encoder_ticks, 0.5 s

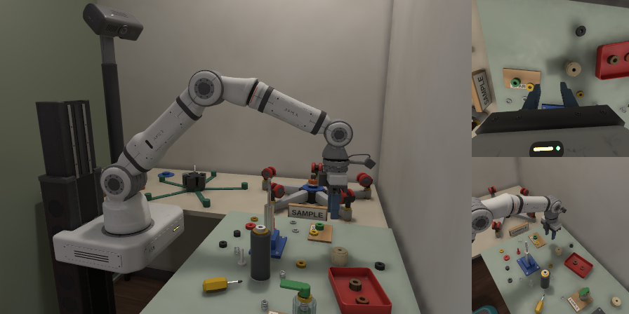R joints -6 41 74 0 66 -4, 697 69 115, 0 -1 -100, 19 -98 1, 40. Torso joints 409. Camera 704 -822 465, -30 93 -22, 95 31 -1
1976,2510,2891,2044,2794,1999,40,409

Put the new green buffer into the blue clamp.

1865,2513,2961,2043,2721,2046,40,409
